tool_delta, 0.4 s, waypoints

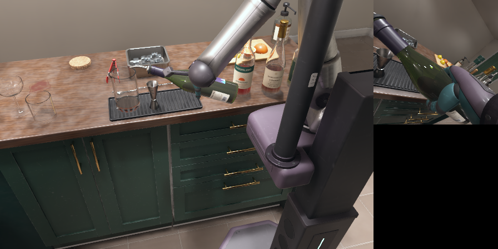R 43 600 894, 1 95 30, 12 -30 94, 49, tips 16 13 123, 21 76 125, 4 76 125, -13 82 122, -28 87 110. Camera 740, 0 65 76, 100 0 0

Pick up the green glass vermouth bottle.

R426549531499488497485t499532494i500482497m500491497r500495500l501497501
